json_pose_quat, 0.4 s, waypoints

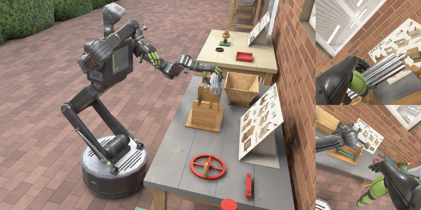R 356 -64 349, 0 0 -100, 100 0 0, 96, tips 15 -12 123, 21 106 124, 4 106 125, -13 107 122, -28 104 102. L 684 140 243, 54 22 -81, -79 -21 -58, 50, tips 16 -10 125, 22 -75 125, 4 -75 125, -12 -75 122, -27 -73 109. Base. Camera 1155 -1330 925, -44 75 -49, 86 51 2
{"right": {"position": [0.356, -0.064, 0.349], "rotation": [0.001, -0.707, -0.707, 0.001], "gripper": 0.096, "thumb": [0.015, -0.012, 0.123], "index": [0.021, 0.106, 0.124], "middle": [0.004, 0.106, 0.125], "ring": [-0.013, 0.107, 0.122], "little": [-0.028, 0.104, 0.102]}, "left": {"position": [0.684, 0.140, 0.243], "rotation": [0.263, -0.762, 0.570, -0.158], "gripper": 0.050, "thumb": [0.016, -0.010, 0.125], "index": [0.022, -0.075, 0.125], "middle": [0.004, -0.075, 0.125], "ring": [-0.012, -0.075, 0.122], "little": [-0.027, -0.073, 0.109]}, "base": [0.000, 0.000, 0.000]}

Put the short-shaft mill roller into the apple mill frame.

{"right": {"position": [0.355, -0.064, 0.349], "rotation": [0.000, -0.707, -0.707, 0.001]}, "left": {"position": [0.688, 0.132, 0.225], "rotation": [0.265, -0.761, 0.569, -0.164], "gripper": 0.036, "thumb": [0.018, -0.063, 0.106], "index": [0.020, -0.052, 0.119], "middle": [0.005, -0.063, 0.122], "ring": [-0.012, -0.070, 0.121], "little": [-0.027, -0.071, 0.109]}, "base": [-0.001, 0.000, 0.000]}
